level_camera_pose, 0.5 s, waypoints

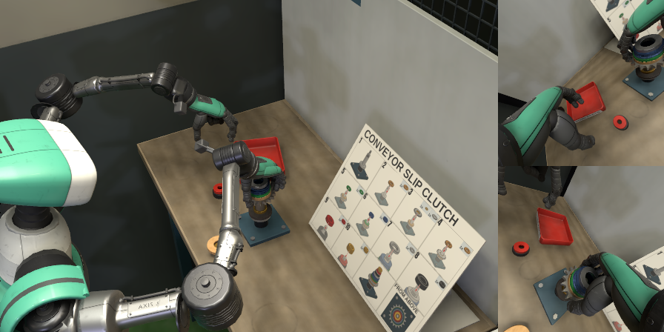R -40 1000 1116, 0 100 1, 58 -1 82, 70, tips 15 6 125, 21 91 125, 4 91 125, -12 84 122, -28 86 109. L -151 965 1300, 0 100 -1, -97 -1 -25, 67, tips 15 -5 125, 24 -88 125, 6 -88 125, -10 -40 66, -21 -39 60. Base. Camera 1117, -4 63 77, 100 6 0
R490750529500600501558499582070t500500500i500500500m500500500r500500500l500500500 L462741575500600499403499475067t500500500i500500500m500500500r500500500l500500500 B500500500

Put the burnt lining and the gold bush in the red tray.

R490739529501600501558499582055t502537494i499477499m501487499 L462741575500600499403499475068i500499500
